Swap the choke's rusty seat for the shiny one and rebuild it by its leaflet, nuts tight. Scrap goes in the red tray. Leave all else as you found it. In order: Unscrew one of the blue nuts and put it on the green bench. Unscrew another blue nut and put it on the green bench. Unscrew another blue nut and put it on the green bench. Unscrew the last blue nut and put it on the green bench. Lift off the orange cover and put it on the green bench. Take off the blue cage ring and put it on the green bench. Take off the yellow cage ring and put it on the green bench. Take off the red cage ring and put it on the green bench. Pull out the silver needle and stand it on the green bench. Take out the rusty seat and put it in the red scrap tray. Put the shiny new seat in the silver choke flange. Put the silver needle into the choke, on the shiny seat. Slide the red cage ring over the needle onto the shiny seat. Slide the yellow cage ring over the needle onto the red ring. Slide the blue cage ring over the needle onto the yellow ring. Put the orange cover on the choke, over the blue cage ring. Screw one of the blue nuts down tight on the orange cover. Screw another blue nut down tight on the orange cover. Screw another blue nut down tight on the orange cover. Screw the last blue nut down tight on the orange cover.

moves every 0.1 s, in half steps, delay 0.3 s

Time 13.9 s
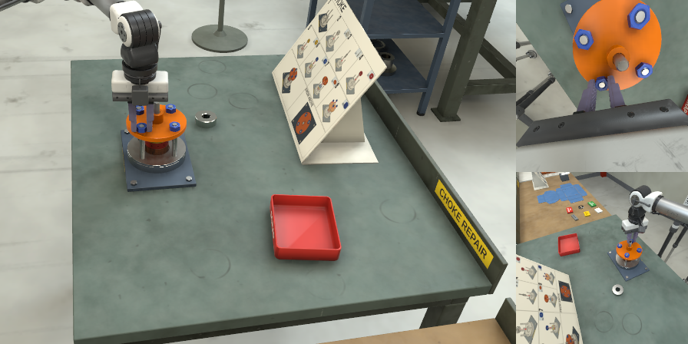C540 R448702520500600500595500533021e391647590

R500500500499382501500
R500500500500382500500e499490499
R500500500500380500500
R500500500499380501500
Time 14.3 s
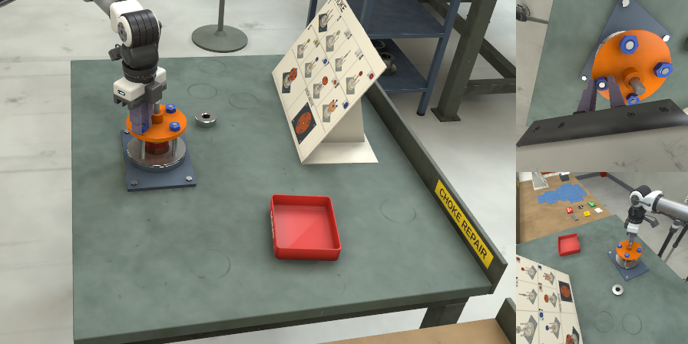C540 R448702520500600500546500589021e391644590

R500500500499380501500
R500500500500380500500
R500500500500380500500
R500500500500380500500
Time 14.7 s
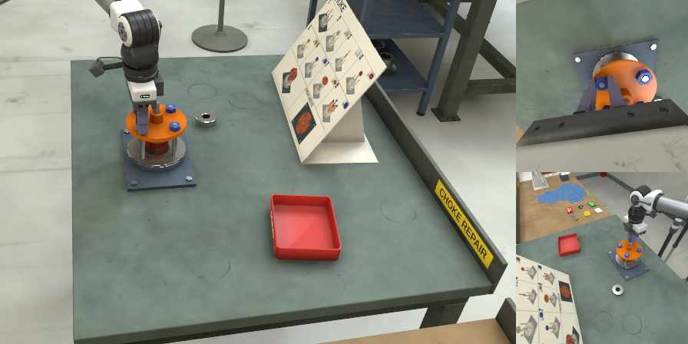C540 R448702520500600500452500588021e390640590

R500500500500380500500e497482497
R500500500500390500510
R500500500500430500500
R500500500500472500500
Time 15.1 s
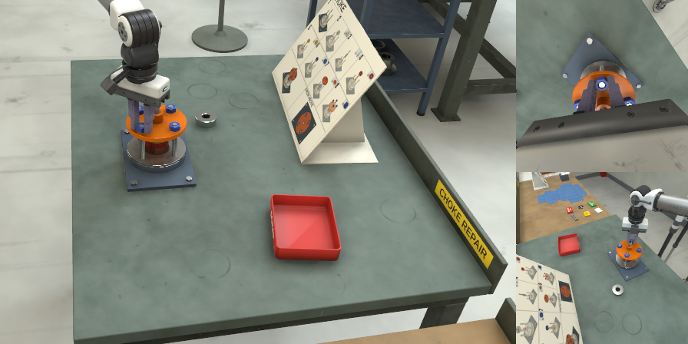C540 R448702520500600500402500519021e390635589

hold
R500500500500508500500
R500500500500550500500
R500500500500594500500
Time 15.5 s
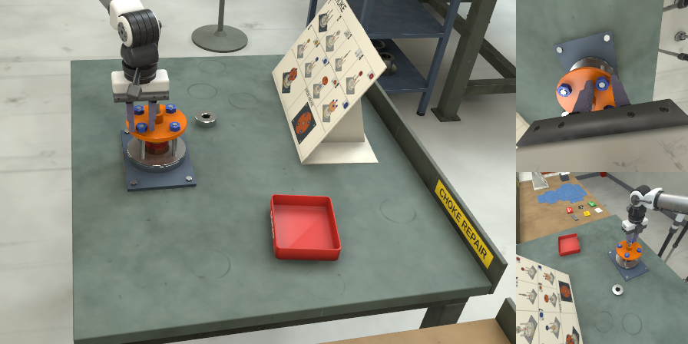C540 R448702520500600500403500476031e389633588

R501500501500614500500
R501500501500618500500e503528506
R500500500500620500500
R499500499500620500500
